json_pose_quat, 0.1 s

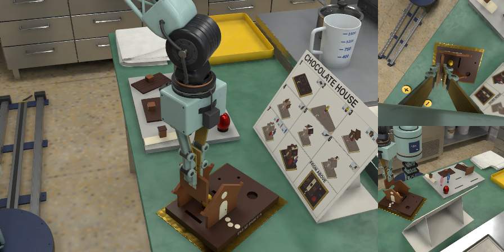R 698 -493 176, 0 0 -100, 85 52 0, 7. Camera 512 -1253 909, 18 78 -61, 97 -23 0
{"arm": {"position": [0.698, -0.493, 0.176], "rotation": [0.002, 0.489, 0.872, 0.000], "gripper": 0.007}}

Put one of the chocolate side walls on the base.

{"arm": {"position": [0.699, -0.493, 0.169], "rotation": [-0.002, 0.485, 0.874, -0.001], "gripper": 0.005}}
